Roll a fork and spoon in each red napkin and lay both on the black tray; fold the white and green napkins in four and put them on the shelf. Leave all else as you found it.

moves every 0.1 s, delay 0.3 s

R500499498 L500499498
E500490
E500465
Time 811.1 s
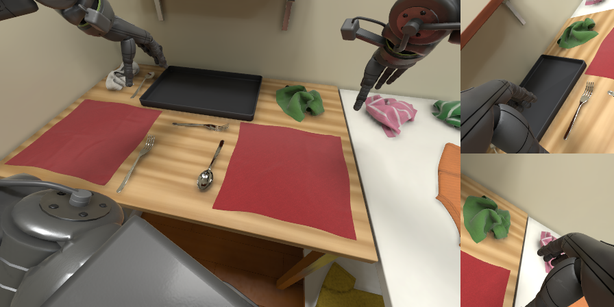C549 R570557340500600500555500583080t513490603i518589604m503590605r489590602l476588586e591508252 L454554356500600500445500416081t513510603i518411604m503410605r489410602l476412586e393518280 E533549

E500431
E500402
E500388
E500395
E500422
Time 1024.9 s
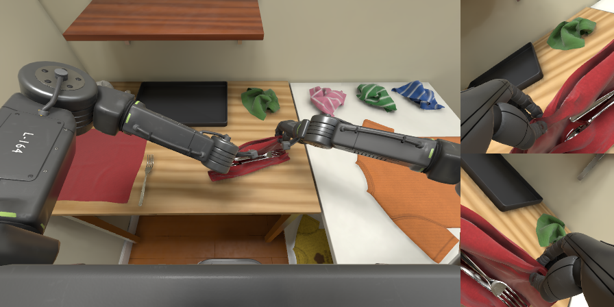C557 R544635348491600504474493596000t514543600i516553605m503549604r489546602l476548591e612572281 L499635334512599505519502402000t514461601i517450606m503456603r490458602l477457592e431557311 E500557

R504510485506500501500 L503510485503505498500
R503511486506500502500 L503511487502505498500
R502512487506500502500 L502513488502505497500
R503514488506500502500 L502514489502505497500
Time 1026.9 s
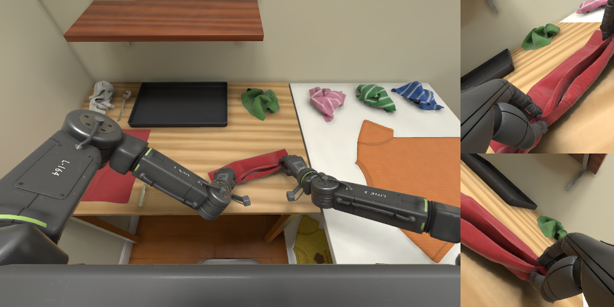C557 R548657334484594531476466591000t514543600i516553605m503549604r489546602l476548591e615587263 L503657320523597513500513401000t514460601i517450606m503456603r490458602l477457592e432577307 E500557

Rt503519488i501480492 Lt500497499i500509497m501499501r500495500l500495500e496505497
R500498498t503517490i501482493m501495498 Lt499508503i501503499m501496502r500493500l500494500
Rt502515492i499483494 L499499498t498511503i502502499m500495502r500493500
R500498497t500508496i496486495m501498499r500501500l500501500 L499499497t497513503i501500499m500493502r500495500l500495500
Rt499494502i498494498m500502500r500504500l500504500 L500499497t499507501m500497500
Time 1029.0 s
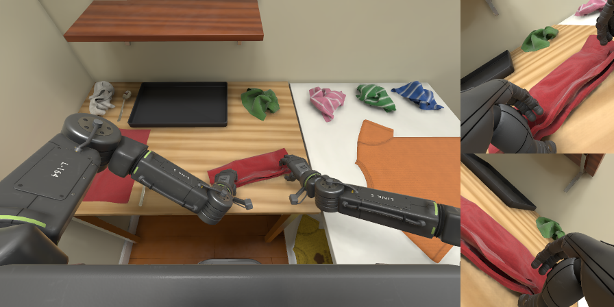C557 R549653331484594531475466591037t512515605i518564605m503564605r489565602l477566592e618584260 L504653317523597513500513401038t512485604i518436605m503435605r489435602l476434592e431578306 E500557

R503478502498500500500t500493500i500507500m500506500r500506500l500506500 L493477503498500500500t501507500i500494500m500493500r500493500l500494499
R506478508494500499500t500498500i500502500m500502500r500501500l500501500 L486478509497500499500t501502500i500498500m500498500r500498500l500498500
R510478515490500498500t501493500i500506500m500507500r500506500l500505499 L475478517494500499500t500507500i500493500m500493500r500494500l500494499
R512477520487499498500t501498500i500502500m500502500r500502500l500501500 L468479523492500499500t500502500i500498500m500498500r500498500l500498500e463464496
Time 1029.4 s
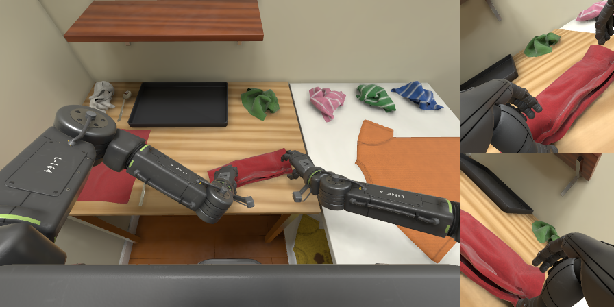C557 R550646331484594531476466591047t512510605i518569605m503569605r489570602l477572592e620580260 L504646317523597513500513401047t512490605i518431605m503431605r489430602l477429592e429573308 E500557

R512479520487499498500t500494500i500506500m500507500r500507500l501504499 L467480524491500499500t500507500i500494500m500494500r500494500l501496499
R511482517488499499500l500504499 L472483520493500499500
R507489510t500496500 L483489511495500499500t500504500l500497499
R503494504l500502499
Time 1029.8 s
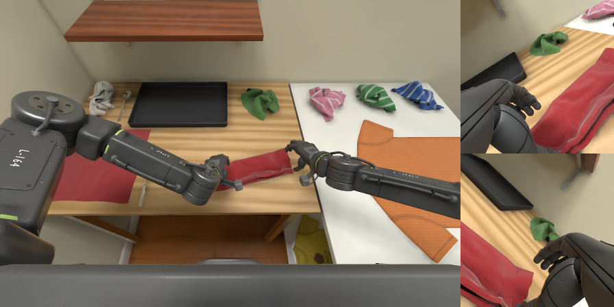C557 R554639337486597518474479594057t513505605i518574605m503574605r489575603l476576591e622572264 L495639324524597504500504400058t513496605i518426605m503425605r489425602l477424591e418563306 E500557

L498498500
hold
hold
hold
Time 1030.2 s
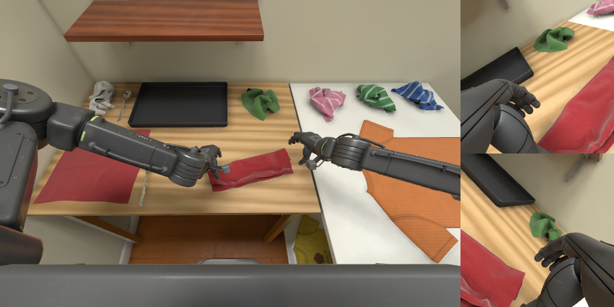C557 R556636339486598511474486595064t513501605i518578605m503578605r489579602l477578591e622569266 L491636326525597500500500400065t513500605i518423605m503422605r489422602l477421590e413558305 E500557

R499499499 L499500499
hold
L498500499
hold
L499500499
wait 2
